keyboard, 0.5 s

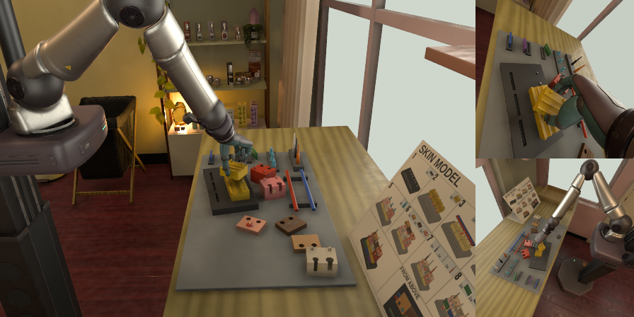R -32 509 1000, -1 100 0, 55 0 84, 47, tips 15 16 124, 24 78 125, 7 78 125, -10 42 56, -22 42 51. Base. Camera 615, -2 43 90, 100 4 0

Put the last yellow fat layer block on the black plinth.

> a6 w45 e20 x15
